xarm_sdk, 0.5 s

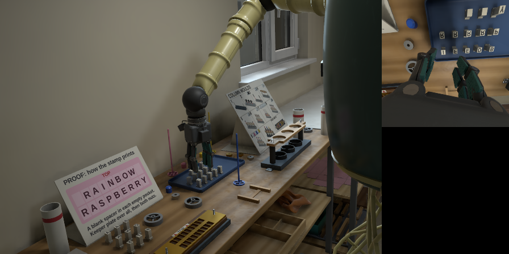R 620 -266 95, 1 -1 -100, -56 -83 1, 48. Camera 140 784 558, 42 -87 -27, -91 -41 -8
arm.set_servo_cartesian([620.2, -265.8, 95.3, 179.6, -0.8, -34.0])
arm.set_gripper_position(366)

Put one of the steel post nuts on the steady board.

arm.set_servo_cartesian([677.0, -171.3, 65.6, 179.6, -0.8, -17.3])
arm.set_gripper_position(344)
